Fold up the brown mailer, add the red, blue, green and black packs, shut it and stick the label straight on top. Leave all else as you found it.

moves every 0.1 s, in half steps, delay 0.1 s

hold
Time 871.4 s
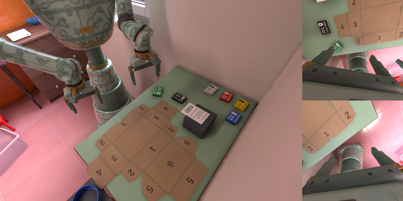C549 R420641362500600500409500458110e362544361 L489625388500600501409500458110e465586454

Le510500504
Le525502509
Le531502510
hold
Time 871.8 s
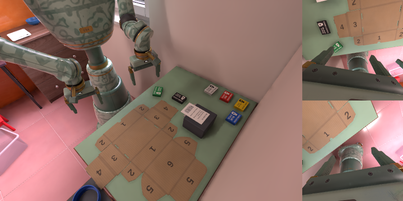C549 R420641362500600500409500458110e362544361 L489625388500600501409501458110e469586456

hold
L497498501
hold
hold
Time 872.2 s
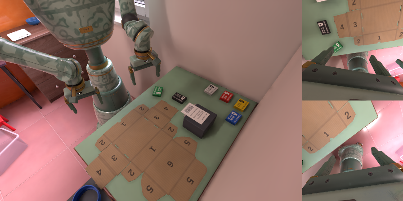C549 R420641362500600500409500458110e362544361 L489625388500600501410500457110e469586456

hold
B500498502
R499498502 B501493506
B502487511
B503481516
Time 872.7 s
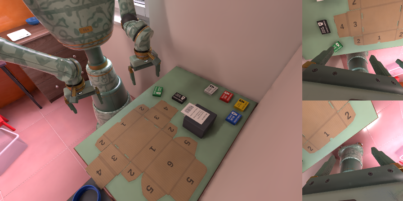C549 R420640362499600500410499457110e361544359 L488625389500600501410500456110e467586455

B503476521
B504470526
B505465531
B506460535
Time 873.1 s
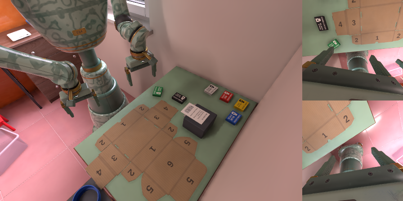C549 R417640356499600500413499450110e359544350 L483625388500600501414500450110e458586453

B507456539
B508451543
B508447546
B509445548
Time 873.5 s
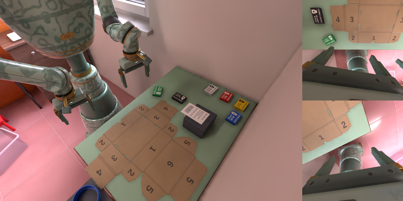C549 R414641347499600500420500440110e357544333 L475625386500600501420500440110e442586448

B510442551
B510440553
B510438555
B511437555
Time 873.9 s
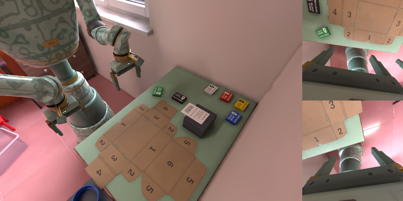C549 R411641334499600500430500429110e357544313 L466625383500600501430500428110e424586439

B511436556
B511437556
B511437556
B510438554
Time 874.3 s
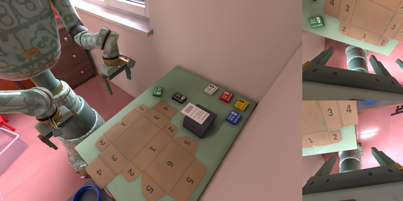C549 R411641321500600500442500418110e361544291 L457625378500600501443500418110e407586427

B510439553
B509443550
B509445548
B508448546
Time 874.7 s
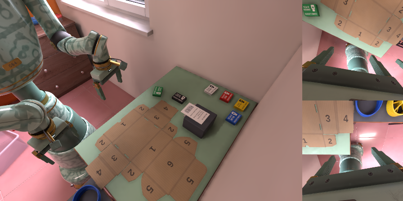C549 R412641309500600500455500411110e367544272 L449625372500600501456500410110e392586413

B508452542
B507456538
B506460535
B505465531
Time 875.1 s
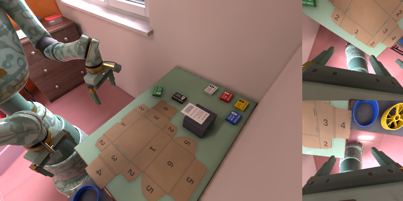C549 R414641300500600500465500406110e374544258 L444625366499600501466501406110e383586401

B504471526
B503476521
B502481516
B502487511
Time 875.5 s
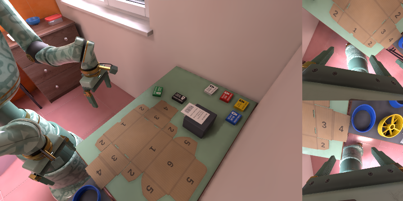C549 R416641295500600500472500404110e378544250 L441625363499600501472500404110e378586393

hold
hold
hold
hold
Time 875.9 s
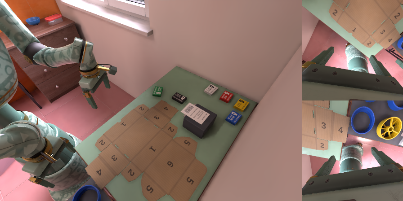C549 R416641294500600500472500404110e379544249 L441625363499600501473500404110e378586392

hold
hold
hold
hold
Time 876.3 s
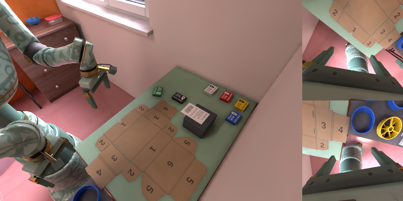C549 R416641294500600500472500404110e379544249 L441625363499600501473500404110e378586392

hold
L504494493498500499500
L514482481496500495500e513494501
L528464463493502489500e528490504
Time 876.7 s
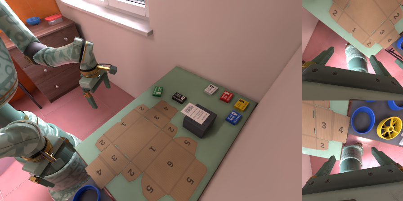C549 R416641294500600500472500404110e379544249 L442623361501600499473500404110e379585392

L538446446489504484500e542484505
L545428431486504482500e555476506
L545414417481506481500e566466508
L540402409481508481500e576456510
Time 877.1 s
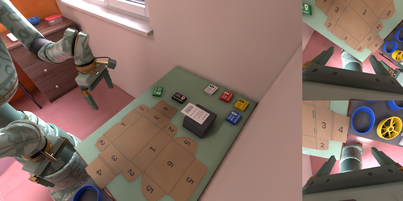C549 R416641294500600500472500404110e379544249 L451609348513599490470494405110e389581393

L531394404481508481500e583446514
L519394408482506484500e588436517
L506400419484506488500e588424522
L495410433488504493500e586412525
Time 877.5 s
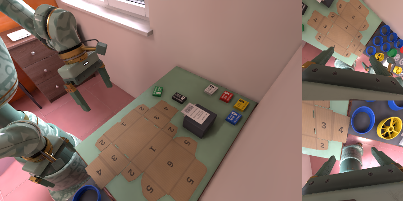C549 R416641294500600500472500404110e379544249 L456588329524595478465487407110e407568396

L486422454494500499500e583398530
L484438476497494505500e575390535
L486454503502486508500e565384540
L490466527506478513500e553378543
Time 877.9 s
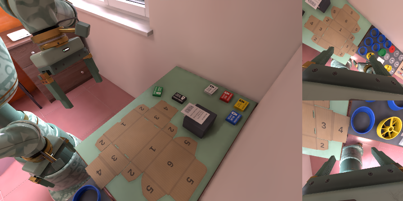C549 R416641294500600500472500404110e379544249 L454575323524594477469485406110e423545402

L497474550509468515500e541376547
L506476570510458518500e530374547
L512476583510448518500e516378554
L516474592507442519500e504390554
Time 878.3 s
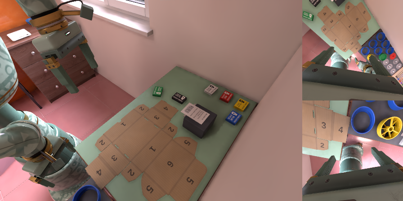C549 R416641294500600500472500404110e379544249 L455570336519598489499490401110e429520412

L516472595506438518500e495398553
L516470592502438515500e486408553
L513468586499438513500e481414545
L511470577497442512500e478430543
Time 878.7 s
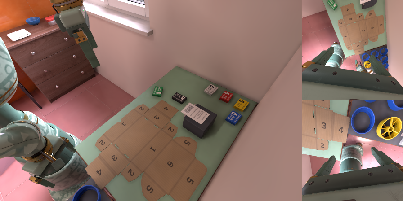C549 R416641294500600500472500404110e379544249 L458564355511599497542493410110e427501423

L508470566497448512500e477442537
L507474554496456510500e479454529
L504480543496464507500e482466524
L503484530497474505500e487476518
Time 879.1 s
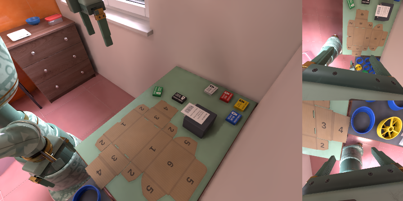C549 R416641294500600500472500404110e379544249 L460559366505600496570494429110e422491430

L501490517499484502500
L500496507500492500500
L499498502500498500500
hold
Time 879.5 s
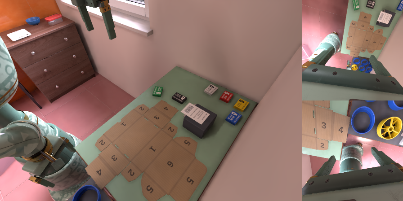C549 R416641294500600500472500404110e379544249 L460557369505600496575494434110e421489432

hold
R510480511503510502500
R521456523505524503500
R535434534510536504500 L500500500
R542420543513544506500
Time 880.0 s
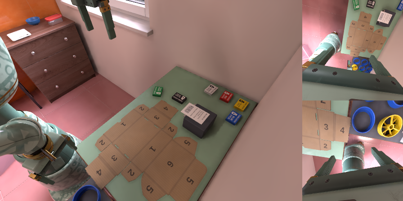C549 R419635297498600502462502408110e381541250 L460557369505600496575494434110e421490432

R549410547513548506500
R549406550514550508500
R548406551514552508500
R550404552515552507500
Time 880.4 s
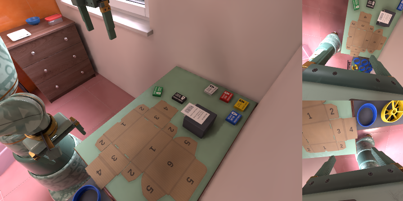C549 R429616307496599513432507427110e385534253 L461558369505600496575494434110e421490432

R551404551515552507500
R552404549515552507500
R552406549515550507500
R554406550513550506500
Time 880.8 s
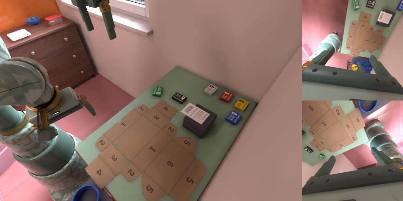C549 R440596317499597524410509458110e389528258 L461558369505600496575494434110e421490432

R553406552513552506500
R554404550515552507500
R552404549515552507500
R553406547513550506500
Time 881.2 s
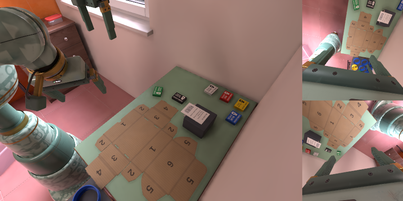C549 R452577328504594533400506495110e393521266 L461558369505600496575494434110e421490432

R550410545513548506500
R545420542511544505500
R535436534510534504500
R526454523506524501500
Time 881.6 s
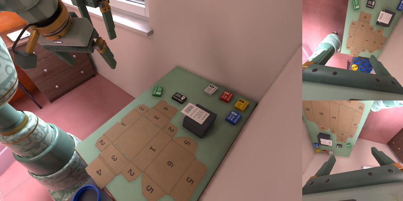C549 R462559337512592538404501528110e396513276 L461558369505600496575494434110e421490432

R514474511504514500500
hold
R500498500501500498500
R498500499
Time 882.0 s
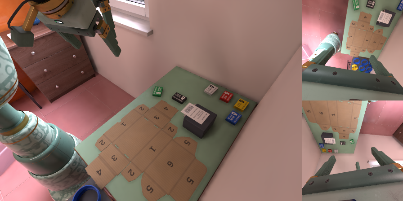C549 R465554339515591540407499537110e396512278 L461558369505600496575494434110e421490432

hold
hold
R498504499 L497502501
R498510499e500514500 L498508499e500510500
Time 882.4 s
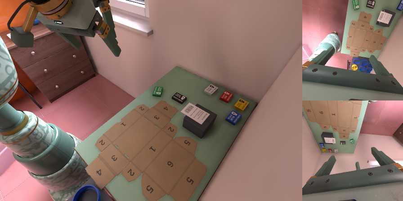C549 R465555339515591540407500536110e396512277 L460558369505600496575494434110e421490432

R500516500e502520501 L500516500e502520501
R499522502e503522499 L500524500e502528501
R500528500e502524497 L500528500e502530501
R498536499e503534495 L499536502e503538502
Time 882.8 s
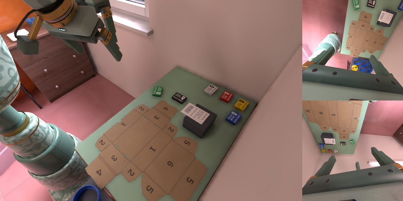C549 R465560339515591540407500536110e397517277 L461563369504600496575494434110e422495432

R498540499e503536495 L500540500e503542502
R500548500e503542495 L498548499e504548500
R500554500e504546493 L498552499e506550501
R500548500e504544493 L498548499e505546503
